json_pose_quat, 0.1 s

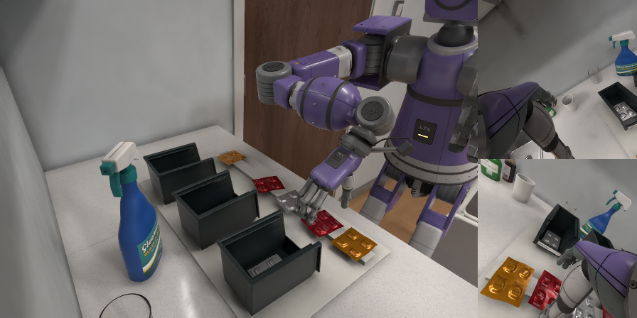R 451 -22 66, 0 0 -100, 98 -21 0, 88, tips 15 -5 124, 21 99 125, 4 99 125, -13 99 122. L 543 184 363, 0 0 -100, -100 0 0, 96, tips 15 12 123, 21 -106 124, 4 -106 125, -13 -107 122. Base. Camera 926 232 492, -56 -65 -51, -76 65 0
{"right": {"position": [0.451, -0.022, 0.066], "rotation": [0.001, 0.779, 0.627, 0.001], "gripper": 0.088, "thumb": [0.015, -0.005, 0.124], "index": [0.021, 0.099, 0.125], "middle": [0.004, 0.099, 0.125], "ring": [-0.013, 0.099, 0.122]}, "left": {"position": [0.543, 0.184, 0.363], "rotation": [0.000, 0.707, -0.707, 0.001], "gripper": 0.096, "thumb": [0.015, 0.012, 0.123], "index": [0.021, -0.106, 0.124], "middle": [0.004, -0.106, 0.125], "ring": [-0.013, -0.107, 0.122]}, "base": [0.000, 0.000, 0.000]}

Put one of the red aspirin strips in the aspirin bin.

{"right": {"position": [0.451, -0.022, 0.054], "rotation": [0.000, 0.778, 0.628, 0.000], "thumb": [0.015, -0.004, 0.124]}, "left": {"position": [0.543, 0.183, 0.364]}}
